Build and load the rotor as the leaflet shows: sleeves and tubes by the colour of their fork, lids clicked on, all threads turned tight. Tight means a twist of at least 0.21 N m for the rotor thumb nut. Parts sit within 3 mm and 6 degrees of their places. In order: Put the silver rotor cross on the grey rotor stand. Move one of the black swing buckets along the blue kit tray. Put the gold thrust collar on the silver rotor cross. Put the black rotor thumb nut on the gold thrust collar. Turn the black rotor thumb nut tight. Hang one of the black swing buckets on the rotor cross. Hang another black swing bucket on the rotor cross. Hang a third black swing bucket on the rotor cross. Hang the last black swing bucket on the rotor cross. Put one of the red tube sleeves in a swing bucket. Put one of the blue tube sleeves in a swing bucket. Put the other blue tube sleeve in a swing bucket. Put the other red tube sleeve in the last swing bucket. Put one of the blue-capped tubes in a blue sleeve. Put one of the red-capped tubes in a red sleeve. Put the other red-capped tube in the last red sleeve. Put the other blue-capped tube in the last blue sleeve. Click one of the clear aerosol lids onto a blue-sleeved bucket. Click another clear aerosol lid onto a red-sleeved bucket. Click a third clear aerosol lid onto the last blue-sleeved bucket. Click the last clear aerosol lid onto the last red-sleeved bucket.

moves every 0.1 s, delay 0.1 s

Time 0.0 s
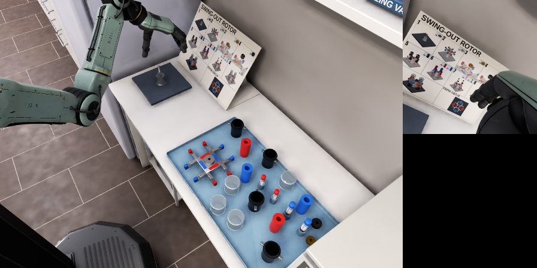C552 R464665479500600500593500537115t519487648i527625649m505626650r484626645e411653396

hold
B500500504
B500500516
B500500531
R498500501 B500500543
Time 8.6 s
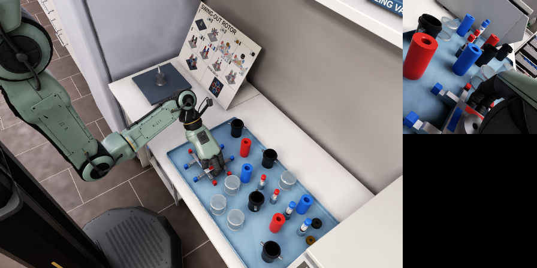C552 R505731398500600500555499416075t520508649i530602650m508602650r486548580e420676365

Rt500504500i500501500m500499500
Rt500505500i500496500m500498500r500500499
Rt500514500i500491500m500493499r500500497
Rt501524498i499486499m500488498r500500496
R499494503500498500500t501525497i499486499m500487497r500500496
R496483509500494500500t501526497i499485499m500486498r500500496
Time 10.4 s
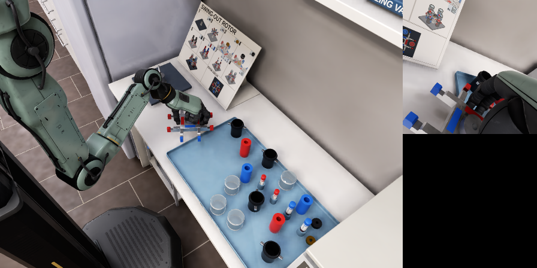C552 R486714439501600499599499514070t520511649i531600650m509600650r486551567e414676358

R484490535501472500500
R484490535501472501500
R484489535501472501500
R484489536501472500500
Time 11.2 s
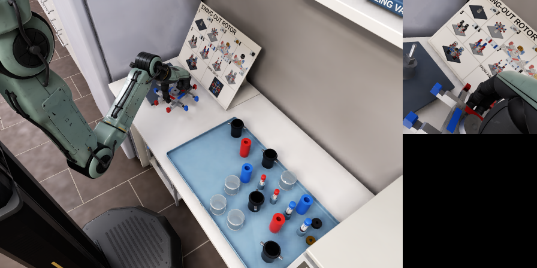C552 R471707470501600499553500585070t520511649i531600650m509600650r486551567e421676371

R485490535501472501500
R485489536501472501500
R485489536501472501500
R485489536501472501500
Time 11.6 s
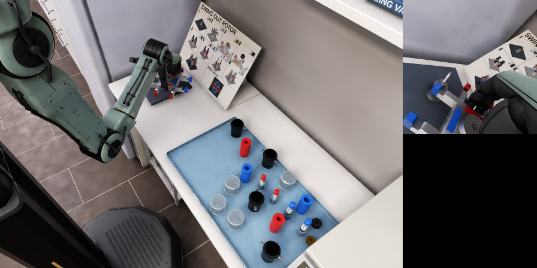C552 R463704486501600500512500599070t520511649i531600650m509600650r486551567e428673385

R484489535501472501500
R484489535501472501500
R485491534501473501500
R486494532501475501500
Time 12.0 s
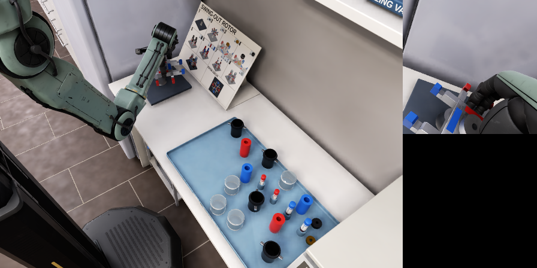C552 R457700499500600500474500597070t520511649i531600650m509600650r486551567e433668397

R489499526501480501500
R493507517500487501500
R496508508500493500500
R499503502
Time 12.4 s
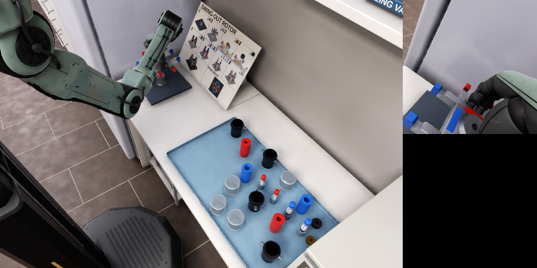C552 R451702511500600499445500584070t520511649i531600650m509600650r486551567e438660412

hold
hold
R500498500
R500498499501500500500
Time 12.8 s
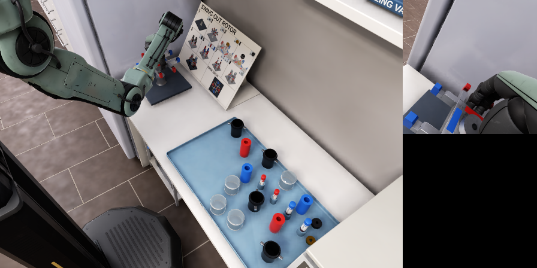C552 R451703511500600500444500583070t520511649i531600650m509600650r486551567e438661411

R500498498
R500500497
R500502498
R500504500
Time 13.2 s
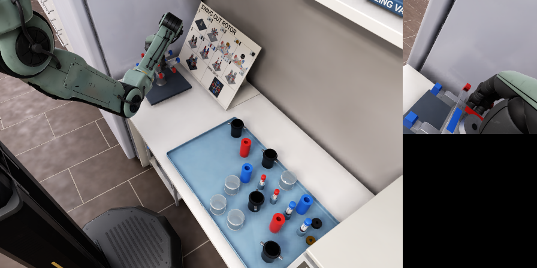C552 R451703511500600501444499583070t520511649i531600650m509600650r486551567e438661411

R500504500
R500503500
R500503499
R500503499
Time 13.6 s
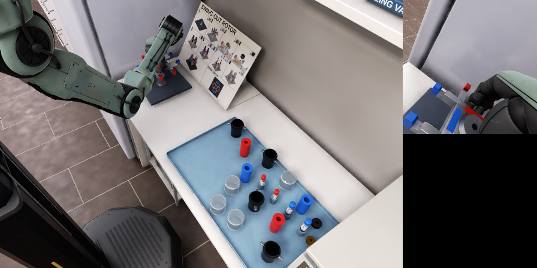C552 R451706511500600501444499583070t520511649i531600650m509600650r486551567e438661410

R500503500
R500503500
R500503500
R500504499
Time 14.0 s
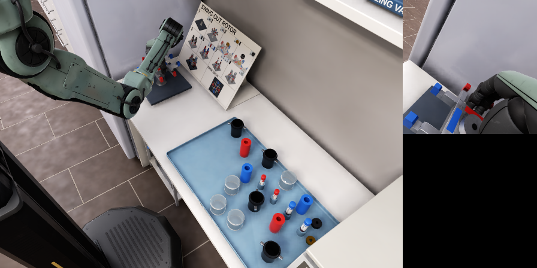C552 R451709511500600501444499583070t520511649i531600650m509600650r486551567e437662410

R500504499
R500503499
R500503500
R500504500
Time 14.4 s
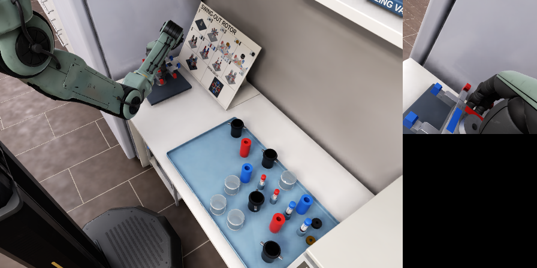C552 R451711511500600501444499583070t520511649i531600650m509600650r486551567e437662410

R500503500
R500503499
R500503499
R500504500
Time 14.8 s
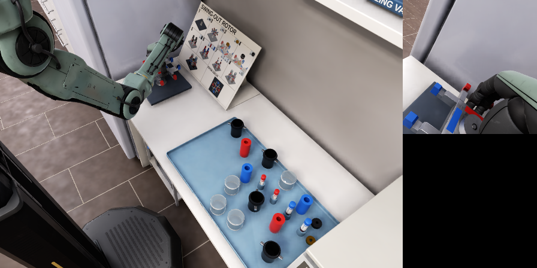C552 R451714511500600501444499583070t520511649i531600650m509600650r486551567e437662409

R500504500
R500503500
R500503499
R500503499
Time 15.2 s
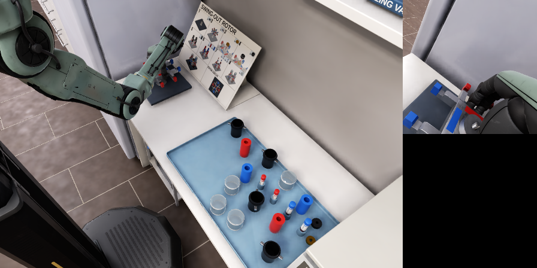C552 R451716511500600501444499583070t520511649i531600650m509600650r486551567e437662409

R500504499
R500504500
hold
hold
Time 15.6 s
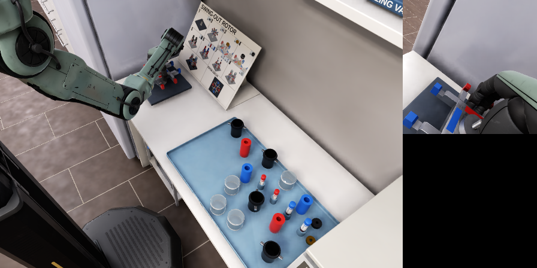C552 R451718511500600501444499583070t520511649i531600650m509600650r486551567e437662409

R500502500t501518499i499491500m499491499
Rt500504500i500498500m500498500
R500501499t500499500i500501500m500501500
hold
Rm500501500
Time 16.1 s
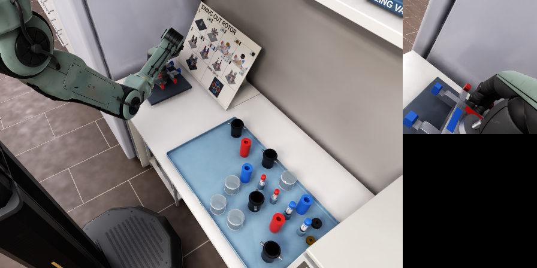C552 R451718511500600501444499583074t520509649i531602650m508602650r486551567e437662409

Rt500499500i500501500
Rt500497500i500504500m500503500
Rt500492500i500508500m500509500r500498505
Rt499493500i500509500m500509500r500497507
Ri500505500r500497508
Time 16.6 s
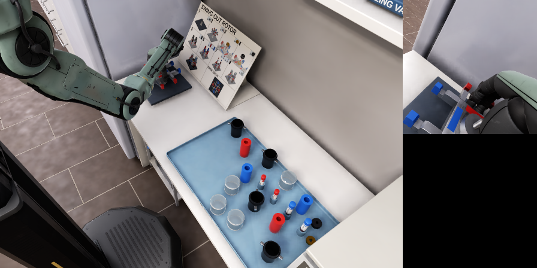C552 R451719511500600501444499583086t520503649i531608650m508608650r486549570e437662409

Rm500501500r500500507
hold
Rr500501503
hold
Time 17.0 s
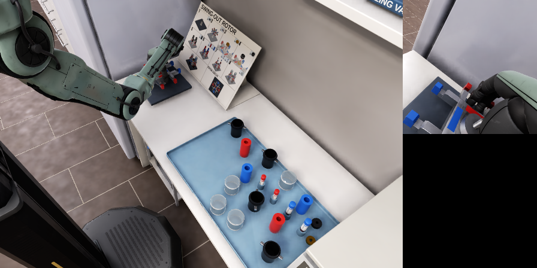C552 R451719511500600501444499583092t520500649i531611650m509611650r486549579e437662409

hold
R500499500
R500496500
R500488500
R501478498
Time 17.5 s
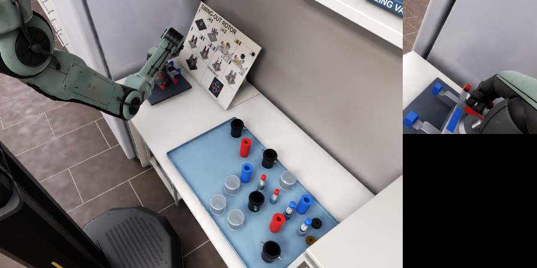C552 R451717511500600501444499583092t519500649i531611650m509611650r486549579e437662409

R504468490500502500500
R510465479499505500500
R517473465498508499500
R523482454498510499500
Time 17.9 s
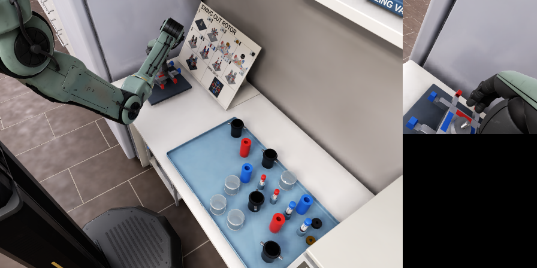C552 R456703502501600500451500587092t519501649i531611650m509611650r486549579e437665403

R525491448497510499500
R526497446497511499500
R526501447497511500500
R526502447496511500500
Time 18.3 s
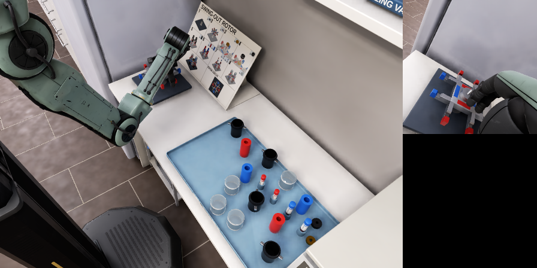C552 R467700478502600498466503594092t519501649i531611650m509611650r486549579e434671387

R526502447496511499500
R526502447497511499500
R526502446497512499500
R526502446496512500500
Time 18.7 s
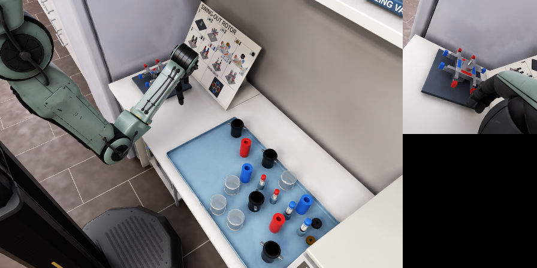C552 R478700458502600494481506598092t519501649i531611650m509611650r486549579e431674378

R527502447496511500500
R527502447496511499500
R527502447496511500500
R527501447496511500500
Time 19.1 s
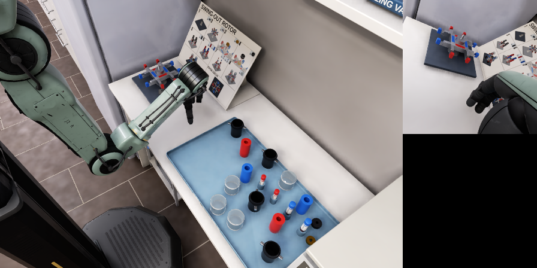C552 R491701431500599490500510599092t519501649i531611650m508611650r486549579e427676368

R527501446496511500500
R526502447496511500500
R526502447496511500500
R527502446496512500500
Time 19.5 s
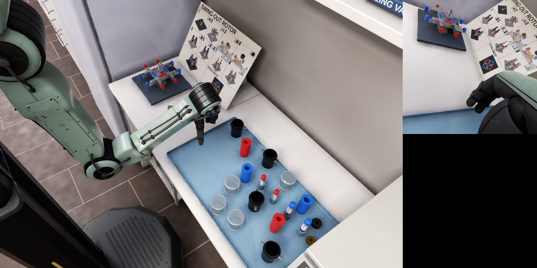C552 R503701407497599486517514598092t519501649i531611650m509611650r486549579e428676365

R527502446496512500500
R527501447497511500500
R527501447497511501500
R528502446496511501500
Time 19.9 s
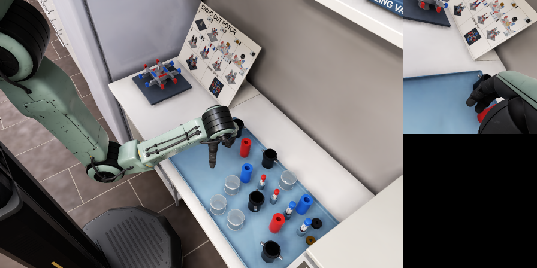C552 R513702387494599484532517593092t519501649i531611650m509611650r486549579e432675363

R528502446496511501500
R527501446497511501500
R527501446497511500500
R527501446497511501500
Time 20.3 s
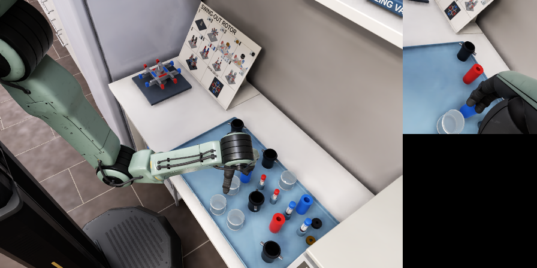C552 R526702360489598482549521585092t519501649i531611650m508611650r486549579e444672356

R527501446497511501500
R528502446497512501500
R528502446497512501500
R527502447497511501500
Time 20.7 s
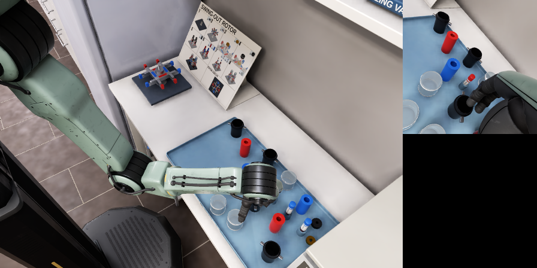C552 R538703336483597481562526574092t519501649i531611650m508611650r486549579e456667348

R525504450497510501500
R522506456497509500500
R517509467498507500500
R511509478499504500500
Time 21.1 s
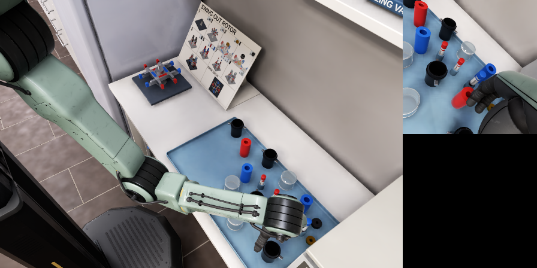C552 R547705319478596481571529565092t519501649i531611650m508611650r486549579e464662341

R505505489
hold
R501500501499500499500
hold
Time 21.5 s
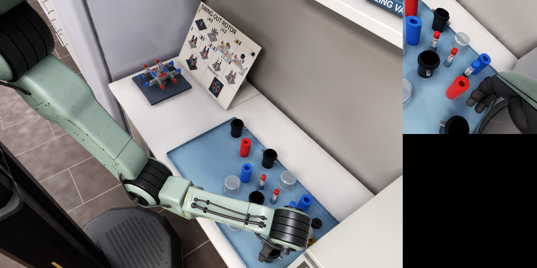C552 R549707315478596481572529563092t519501649i531611650m509611650r486549579e466660338

R500500500t500501500i500498500m500498500
Rt500505500i500494500m500494500
Rt500508500i500491500m500491500
Rt500510500i500490500m500490500
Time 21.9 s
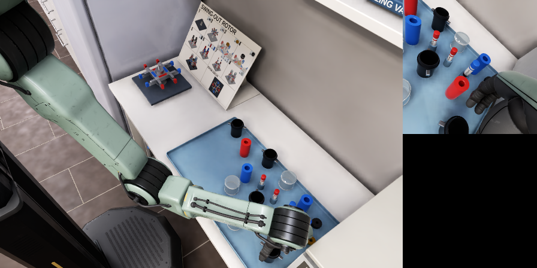C552 R549707315478596481572529563084t520504649i531607650m508607650r486549579e466660338

Rt500509500i500495500m500495500
Rt500503500i500496500m500497500
Rt500502500i500498500
Rt500502500i500497500m500496499
Rt500499500i500499500m500499500
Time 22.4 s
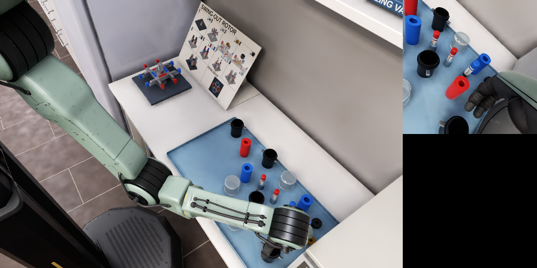C552 R549707315478596481572529563067t520512649i531599650m508599650r486549579e466660338

Rt500501500i500501500m500501500
Ri500501500m500501500
hold
R500504500500501500500
R500516501499502500500
R501526502499503500500
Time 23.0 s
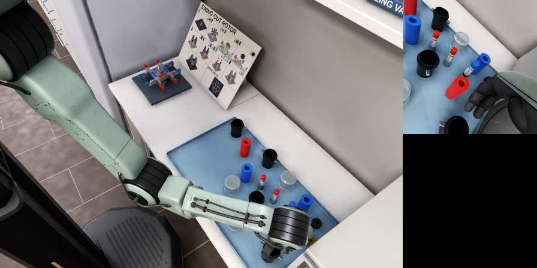C552 R549709315478596481573529562065t520514649i531598650m508598650r486549579e466660339

R500527502
R500521501
R500511501
hold
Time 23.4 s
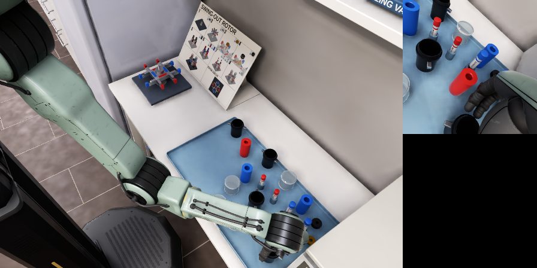C552 R549719315477595481574530560065t520514649i531598650m508598650r486549579e465661339

hold
Ri500499500m500499500
Rt500504500i500496500m500496500
Rt500505500i500495500m500495500
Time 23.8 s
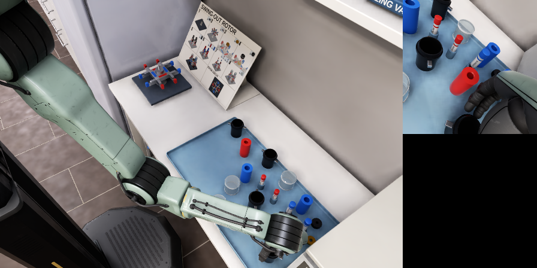C552 R549719315478596481574529560063t520515649i531597650m508597650r486549579e464661339

Ri500495500m500495500
Rt500504500i500495500m500495500
Rt500504500i500495500m500495500
Rt500504500i500495500m500495500
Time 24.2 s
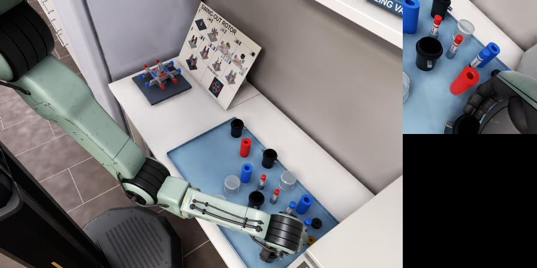C552 R549719315478596481574529560051t520520649i531590650m508590650r486549579e464661339

Rt500504500i500495500m500495500
Rt499505500i500495500m500495500
Rt499505500i500495500m500495500
Rt500501500i500499500m500499500
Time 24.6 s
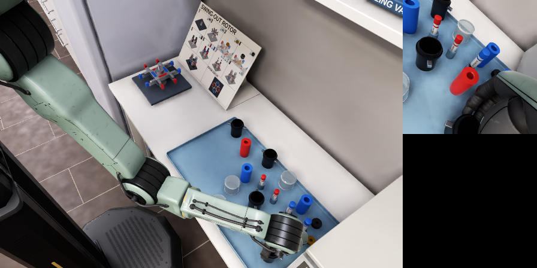C552 R549719315478596481574529560043t519523649i531585650m508585650r486549579e464661339

Rt501506499i500498499m500498499r500500499
Rt501511498i499496499m500496498r500500496
Rt501514497i499494499m500494498
Rr500500497
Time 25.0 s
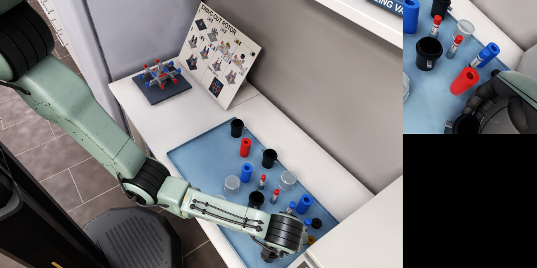C552 R549719315478596481574529560041t520525649i531585650m508585650r486549577e464661339

R499489501t501513498i499492499m500492498r500500497
R497473502r500500497
R490464511r500501497
R480463523r500501497
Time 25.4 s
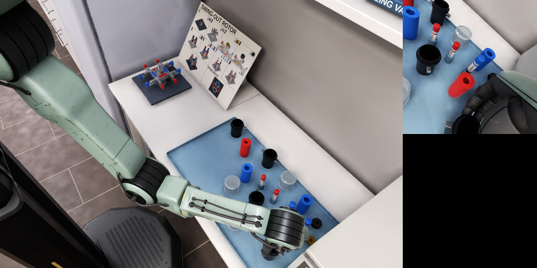C552 R547709317478596481574529560040t520525649i531584650m508584650r486549572e463662340

R472471534
R467482542t501514497r500501497
R465492546
R466498548
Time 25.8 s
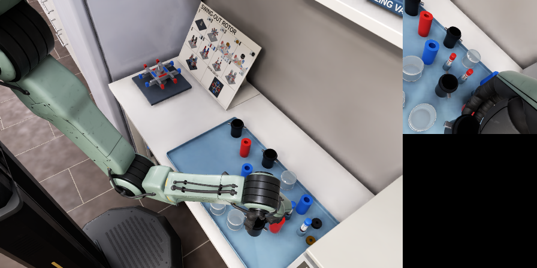C552 R533700334479596480575529560040t520525649i531584650m508585650r486551569e451669349

R467502549r500501498
R468504550501499501500
R470505551
R472505552
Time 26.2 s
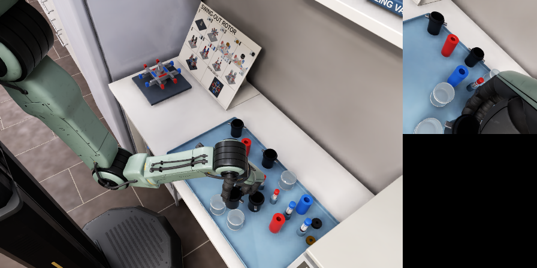C552 R519701356479596480574529561040t520525649i531584650m508585650r486552567e436674358

R474504553
R476504554501499501500
R479504555
R481504556
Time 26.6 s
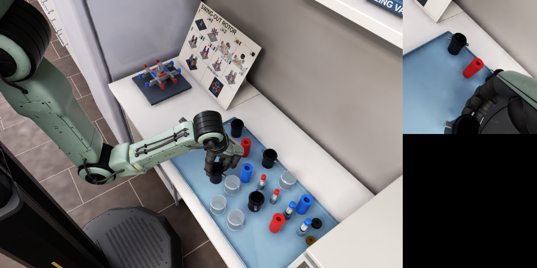C552 R509703377478595480573530561040t520525649i531584650m508585650r486552567e427676362

R484505556
R486506556
R489508554501499500500
R492511551
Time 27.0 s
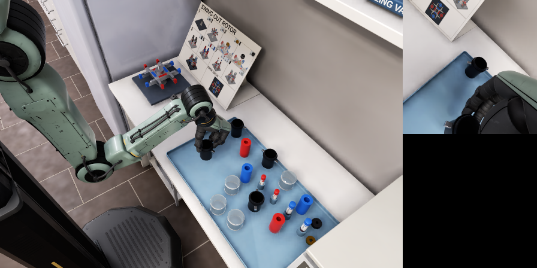C552 R502705402478595480573530561040t520525649i531584650m508585650r486552567e422676364

R495515539
R498518523
R500514511
R500506503
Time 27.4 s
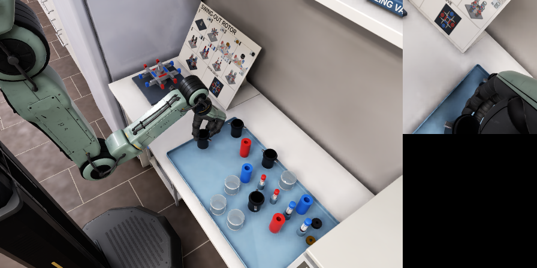C552 R500713416478595480573530562040t520525649i531584650m508585650r486552567e423676366

R500501500
hold
hold
R501504500
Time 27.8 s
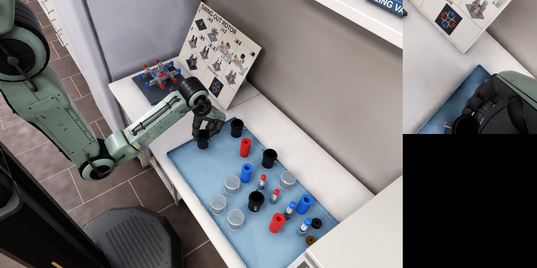C552 R500713416478596480573529562040t520525649i531584650m508585650r486552567e422676365

R502510501501500501500
R502514501
R501514501501500500500
R500509500
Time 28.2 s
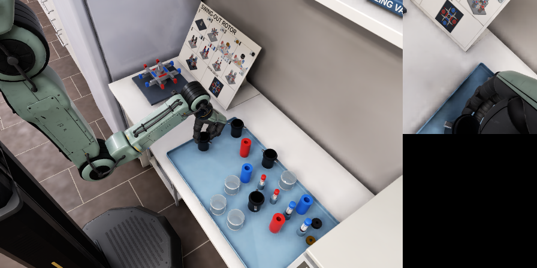C552 R501718417477596481572529562040t520525649i531584650m508585650r486552567e422676365

hold
hold
R500501500t501510499i499495499m500495499
Rt500503500i500499500m500499500
Rt500499500i500501500m500501500
